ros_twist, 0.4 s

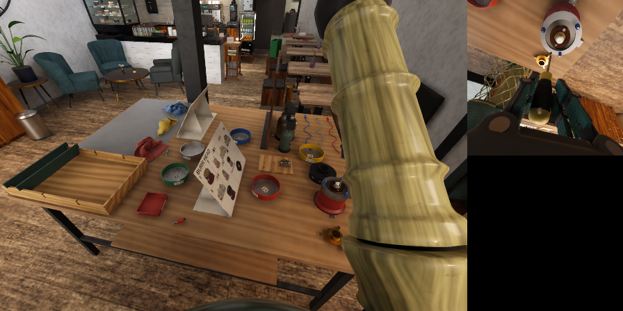R 573 -637 324, -49 19 -85, -36 -93 0, 32. Base. Head -16 40. Camera 132 -24 818, 74 -21 -64, -27 -96 0

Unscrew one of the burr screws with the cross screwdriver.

twist: {linear: {x: 0.030, y: -0.022, z: -0.012}, angular: {x: 0.00, y: 0.00, z: 0.00}}
gripper: {position: 0.000}
cmd_vel: {linear: {x: 0.000, y: 0.000}, angular: {z: 0.000}}
head: {pan: 0.00, tilt: 0.00}
